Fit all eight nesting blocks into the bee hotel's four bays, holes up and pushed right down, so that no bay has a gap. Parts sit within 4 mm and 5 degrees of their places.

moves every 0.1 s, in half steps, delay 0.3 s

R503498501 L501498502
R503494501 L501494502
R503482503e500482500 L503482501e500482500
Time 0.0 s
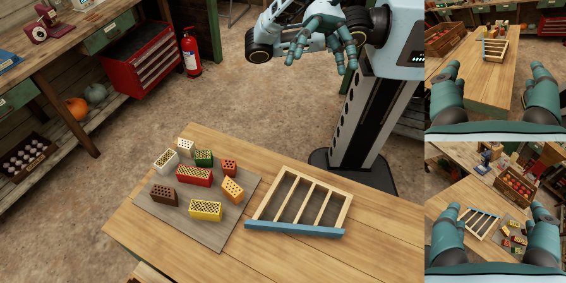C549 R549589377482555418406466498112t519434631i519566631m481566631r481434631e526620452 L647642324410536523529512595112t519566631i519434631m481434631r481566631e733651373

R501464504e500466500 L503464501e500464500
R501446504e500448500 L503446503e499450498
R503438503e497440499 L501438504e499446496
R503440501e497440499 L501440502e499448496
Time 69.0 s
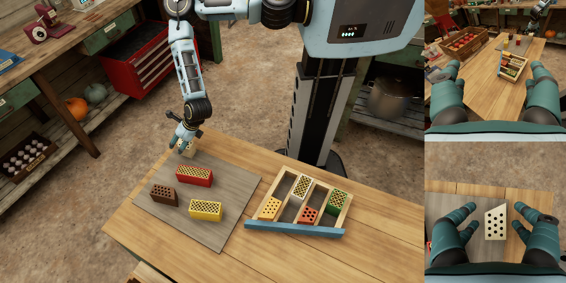C549 R449685413456587522544500590062t519461631i519539631m481539631r481461631e470583455 L624619325407536496501512599112t519566631i519434631m481434631r481566631e693627396

R501500502t500508500i500491500m500492500r500508500
Rt500503499i500495499m500495499r500505499
Rt500504498i500491497m500490497r500510497
Rt500507497i500487495m500484495r500516495
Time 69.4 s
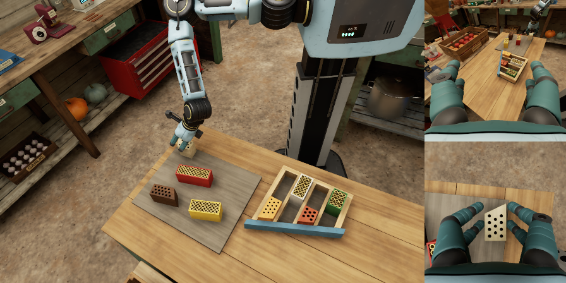C549 R449685413456587522544500590035t519475631i519526631m481527631r481473631e470583455 L624619325407536496501512599112t519566631i519434631m481434631r481566631e693627396

Rr500516495
Ri500493498
Rt500501500
hold
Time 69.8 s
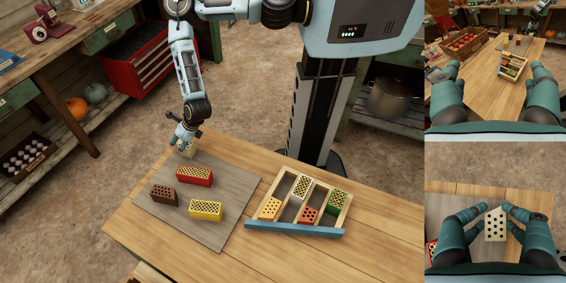C549 R449685413456587522544500590018t519482629i519516628m481526631r481475631e470583455 L624619325407536496501512599112t519566631i519434631m481434631r481566631e693627396

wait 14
R503496501
R501482502
R501464502
R503434501e513488546
R509412496
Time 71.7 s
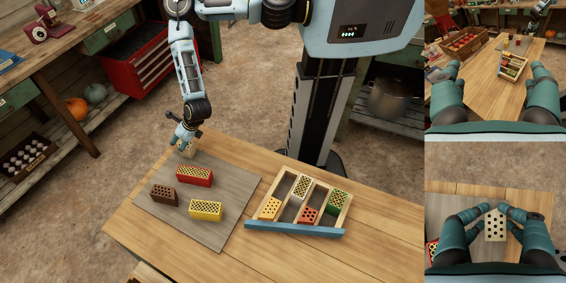C549 R449685413456587522544500590011t519484628i519511627m481526631r481475631e470583455 L624619325407536496501512599112t519566631i519434631m481434631r481566631e693627396

R531408475500490500500
R556422451500480500500
R578448429500470500500
R588472417500464500500
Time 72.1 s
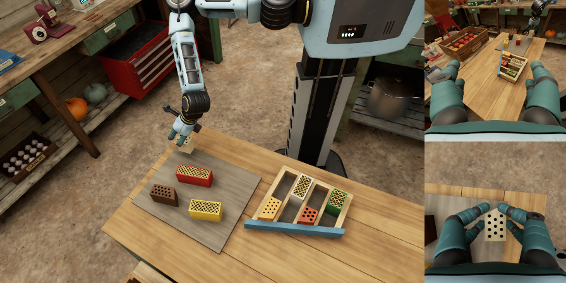C549 R449675412456587521544500590011t519484628i519511627m481526631r481475631e472581462 L624619324407536497501512599112t519566631i519434631m481434631r481566631e693627396

R594488415500462500500
R596496414500462500500
R598498415500462500500
R601500416500462500500
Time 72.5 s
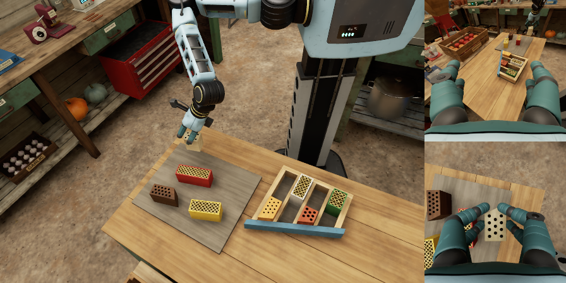C549 R461665401453587514529500596011t519484628i519511627m481526631r481475631e471581459 L624619325407536496501512599112t519566631i519434631m481434631r481566631e693627396

R601500418500462500500
R600498419499462498500
R600498419499462498500
R600498421499462498500e521526393
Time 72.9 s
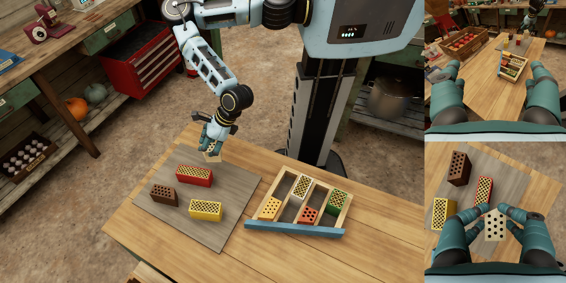C549 R478664386451587503506500600011t519484628i519511627m481526631r481475631e468586444 L624619325407536496501512599112t519566631i519434631m481434631r481566631e693627396

R603498422497462499500
R604498424498462501500
R604498426498462501500
R605498428500460500500
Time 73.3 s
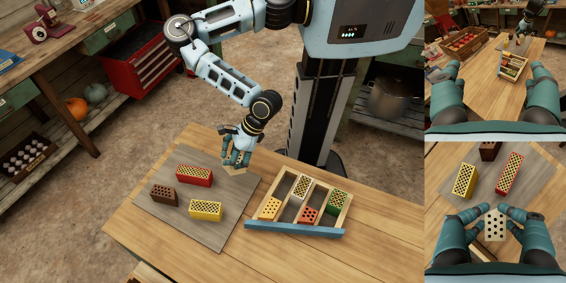C549 R494664372452587493486499599011t519484628i519511627m481526631r481475631e470592425 L624619324407536496501512599112t519566631i519434631m481434631r481566631e693627396

R606498429499460498500
R608498431499460498500
R609498432499462498500e564508420
R609498432499462498500
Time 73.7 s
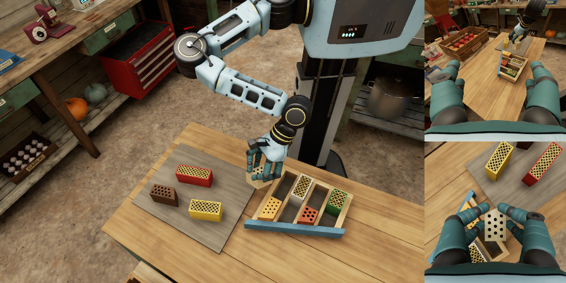C549 R515664357454587481460499592011t519484628i519511627m481526631r481475631e478596407 L624619324407536496501512599112t519566631i519434631m481434631r481566631e693627396

R609498432497460499500
R608500435497460499500
R603502439499458498500
R593506445499460498500
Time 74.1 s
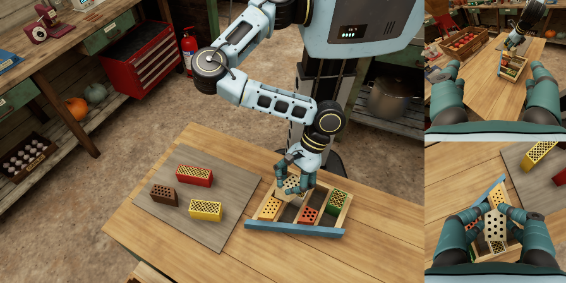C549 R535664344460587471440499580011t519484628i519511627m481526631r481475631e489598392 L624619324407536496501512599112t519566631i519434631m481434631r481566631e693627396

R572514458499472498500
R548520473
R523518487
R507514495
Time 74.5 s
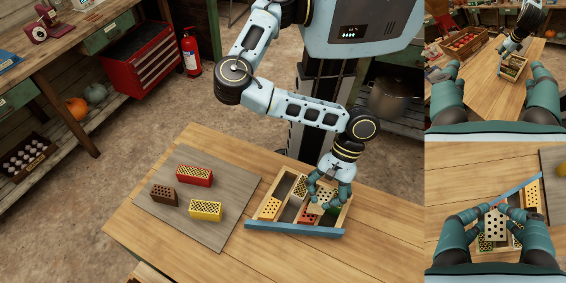C549 R554665333469587463422499562011t519484628i519511627m481526631r481475631e502599383 L624619324407536496501512599112t519566631i519434631m481434631r481566631e693627396

R500508500
hold
R499502503
hold
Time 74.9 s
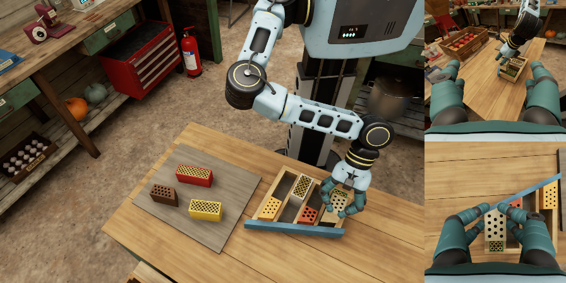C549 R560668329471587461418499558011t519484628i519511627m481526631r481475631e508601380 L624619324407536496501512599112t519566631i519434631m481434631r481566631e693627396

hold
hold
hold
hold
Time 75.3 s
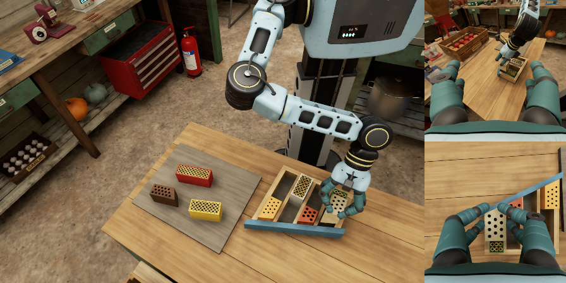C549 R560669329472587460418500558011t519484628i519511627m481526631r481475631e508601380 L624619324407536496501512599112t519566631i519434631m481434631r481566631e693627396

R497498503
hold
R497498503
hold
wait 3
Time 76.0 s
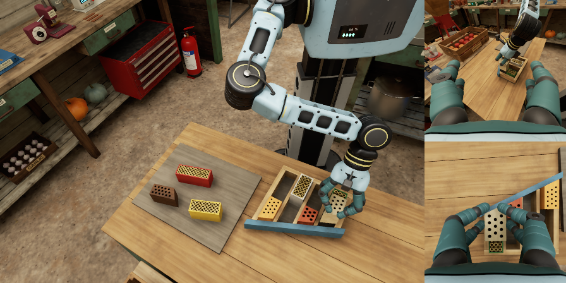C549 R560669329472587460418500558011t519484628i519511627m481526631r481475631e508601380 L624619324407536497501512599112t519566631i519434631m481434631r481566631e693627396

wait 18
R496502501
R496508500499500498500
R496516500
R496522501
R500522504
R503522507
R503524507
